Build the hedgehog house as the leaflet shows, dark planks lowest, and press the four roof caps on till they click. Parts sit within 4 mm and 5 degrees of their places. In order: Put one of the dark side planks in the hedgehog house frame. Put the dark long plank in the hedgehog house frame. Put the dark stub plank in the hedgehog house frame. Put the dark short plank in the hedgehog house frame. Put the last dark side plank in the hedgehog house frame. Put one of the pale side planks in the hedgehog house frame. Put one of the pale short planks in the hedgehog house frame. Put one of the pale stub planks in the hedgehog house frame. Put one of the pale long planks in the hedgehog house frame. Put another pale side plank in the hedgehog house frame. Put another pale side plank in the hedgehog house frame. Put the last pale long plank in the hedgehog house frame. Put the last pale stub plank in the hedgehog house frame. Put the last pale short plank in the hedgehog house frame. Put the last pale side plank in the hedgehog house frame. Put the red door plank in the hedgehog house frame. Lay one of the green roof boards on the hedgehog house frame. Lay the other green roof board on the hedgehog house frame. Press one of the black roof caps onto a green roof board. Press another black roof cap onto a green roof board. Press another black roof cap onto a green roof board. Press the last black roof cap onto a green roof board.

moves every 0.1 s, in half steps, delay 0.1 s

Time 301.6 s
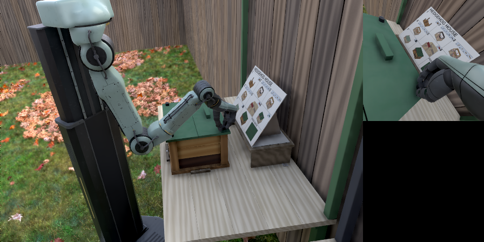C530 R534671532501600500580499559016t520535649i533570650m511569650r487552567e441659495

Rt500498499i500505500m501506500r500500501
R500498500t500495499i499508500m499510500r500498505
R500484500t500493499i498510500m498511500r500498506
R500466500t500496500i498506500m497507500r500499506
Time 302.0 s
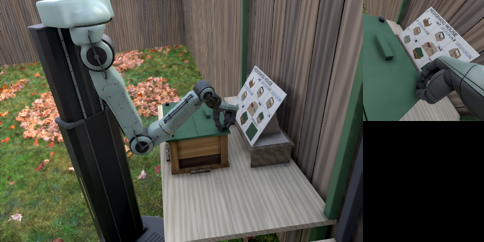C530 R534670532501600500580499559026t520532649i533577650m511577650r487551570e441659495

R500448500t499500500r500499507
R500432500t500502501m499500500r500499506
R500426500t500502500
R502428500t500499500i500502500m500502500r500499502
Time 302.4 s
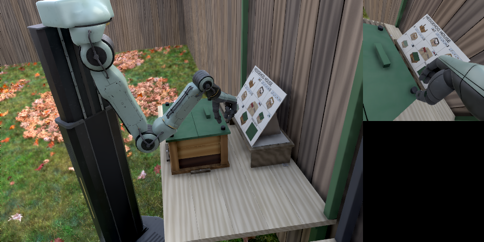C530 R534655532502600500580499559031t519530649i531581650m509581650r487549579e451657497

R502440500500500500500t500495500i500506500m500505500
R500458500t500492500i500509500m500508500
R500478500t500490500i500510500m500510500
Rt500489500i500511500m500511500
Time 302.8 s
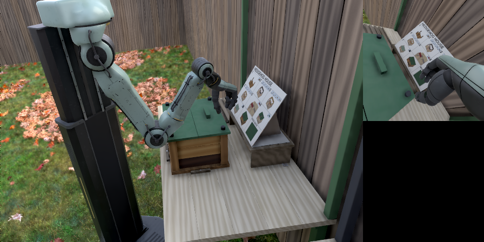C530 R535646532502600500580498559047t519523649i531590650m509589650r487548580e458654498

Rt500489500i500511500m499511500
R500500500t500492500
Rm500504500
hold
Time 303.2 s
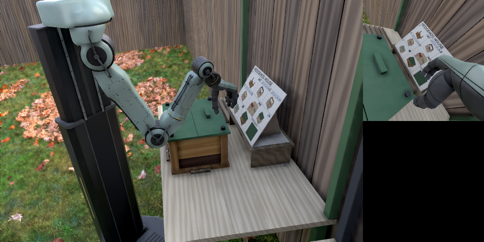C530 R535646532502600500580499559069t519512649i531600650m508600650r487548580e458654498

hold
hold
hold
hold
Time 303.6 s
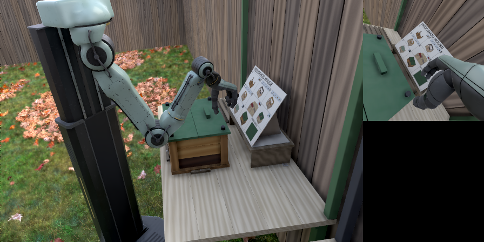C530 R535646532502600500580499559069t519512649i531600650m508600650r487548580e458654498

hold
hold
hold
hold
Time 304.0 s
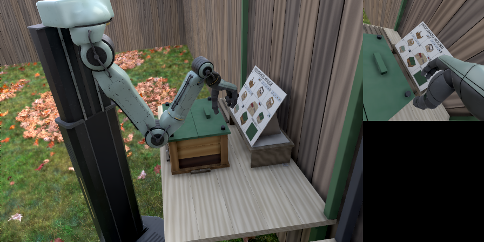C530 R535646532502600500580499559069t519512649i531600650m508600650r487548580e458654498

done
